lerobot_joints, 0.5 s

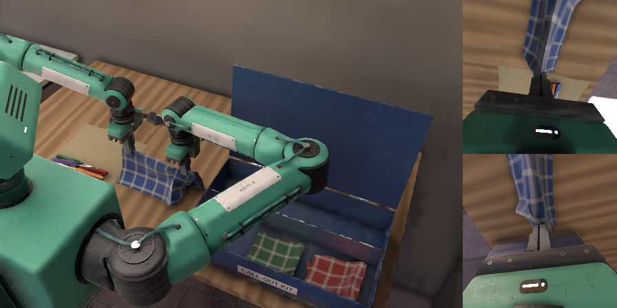R joints 92 30 -96 111 -91 84 -9, 509 -75 113, 0 0 -100, 100 0 0, 2. L joints 108 33 -115 113 98 -70 -14, 514 121 112, 0 0 -100, -100 -1 0, 2. Torso joints 591. Base. Camera -251 -576 1041, 65 31 -69, 43 -90 1
{"right_j1.pos": 92.2, "right_j2.pos": 30.3, "right_j3.pos": -96.4, "right_j4.pos": 111.1, "right_j5.pos": -90.5, "right_j6.pos": 84.4, "right_j7.pos": -9.4, "right_grip.pos": 2, "left_j1.pos": 107.5, "left_j2.pos": 33.1, "left_j3.pos": -115.2, "left_j4.pos": 112.9, "left_j5.pos": 98.1, "left_j6.pos": -70.3, "left_j7.pos": -14.4, "left_grip.pos": 2, "t1.pos": 591.1, "forward.pos": 0.0, "left.pos": 0.0, "turn_left.pos": 0.0}

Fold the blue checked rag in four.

{"right_j1.pos": 94.1, "right_j2.pos": 29.2, "right_j3.pos": -94.5, "right_j4.pos": 102.4, "right_j5.pos": -87.6, "right_j6.pos": 86.8, "right_j7.pos": -17.1, "right_grip.pos": 1, "left_j1.pos": 108.7, "left_j2.pos": 30.7, "left_j3.pos": -113.4, "left_j4.pos": 104.1, "left_j5.pos": 102.7, "left_j6.pos": -73.2, "left_j7.pos": -21.2, "left_grip.pos": 0, "t1.pos": 590.1, "forward.pos": 0.0, "left.pos": -0.1, "turn_left.pos": 0.0}
